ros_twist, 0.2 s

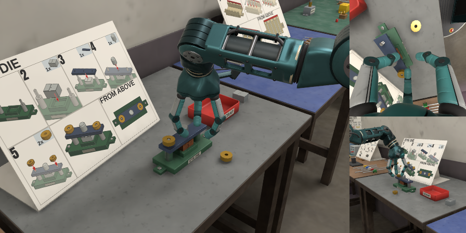R 412 119 98, 0 0 -100, -77 64 0, 42, tips 0 -29 152, 25 15 153, -26 15 153. Base. Camera -129 558 549, 70 -49 -52, -57 -82 0

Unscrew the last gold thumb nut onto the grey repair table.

twist: {linear: {x: 0.085, y: 0.172, z: 0.016}, angular: {x: 0.01, y: -0.02, z: -0.61}}
gripper: {position: 0.042}
thumb: {thumb_x: 0.000, thumb_y: 0.000, thumb_z: 0.000}
index: {index_x: 0.000, index_y: 0.000, index_z: 0.000}
middle: {middle_x: 0.000, middle_y: 0.000, middle_z: 0.000}
cmd_vel: {linear: {x: 0.000, y: 0.000}, angular: {z: 0.00}}
